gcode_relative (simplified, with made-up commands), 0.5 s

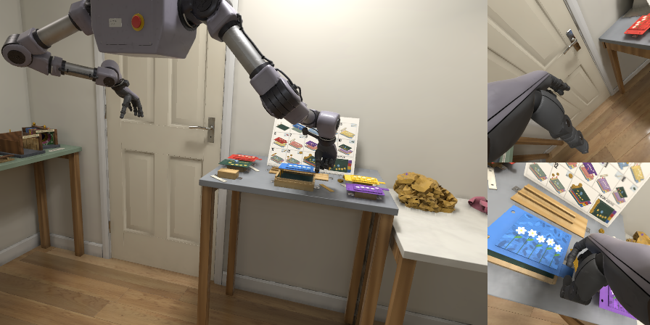R 385 -528 69, -24 6 -97, 97 2 -24, 7, tips 15 29 109, 22 59 109, 5 43 68, -12 41 60, -27 39 54. L 291 342 216, 0 0 -100, -100 0 0, 96, tips 15 12 123, 26 -105 124, 5 -106 125, -16 -106 122, -40 -102 103. Base. Camera -858 -763 400, 89 40 -24, 42 -90 7

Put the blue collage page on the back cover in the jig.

T1 G91 G1 X-0.2 Y0.6 Z-12.2 A0.0 B0.0 C0.0 S0.0
